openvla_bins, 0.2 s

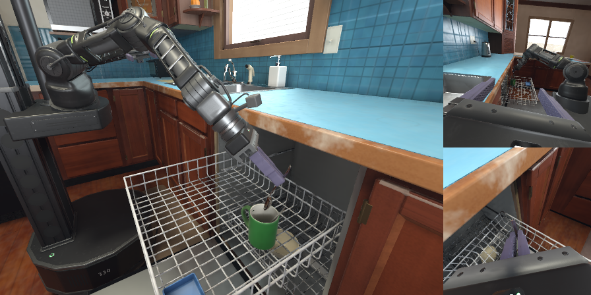R 130 71 460, 67 73 11, -22 34 -92, 6. L -406 -472 1029, 54 47 -70, -84 33 -43, 110. Camera 1031, -1 -92 -38

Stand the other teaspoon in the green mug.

136 131 135 130 129 125 0 128 128 128 128 128 128 255
